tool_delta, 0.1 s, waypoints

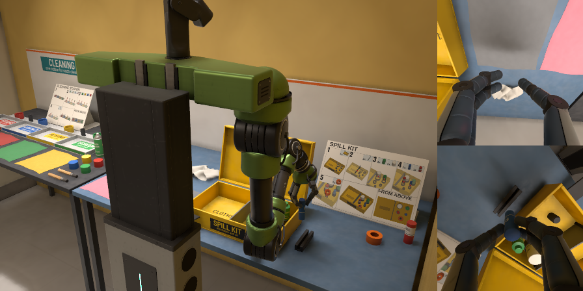R 308 743 1259, 1 100 0, -97 1 -24, 15, tips 0 -16 145, 12 15 147, -12 17 147. L -235 694 1627, 9 98 15, -84 0 54, 26, tips 0 22 146, 12 -21 147, -12 -21 147. Base. Camera 1736, 0 38 93, 100 1 0

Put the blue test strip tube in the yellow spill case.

R448559507499500500486t500513495i500490497m500488496 L500500500500500500501t500500500i500500500m500500500 B500500500
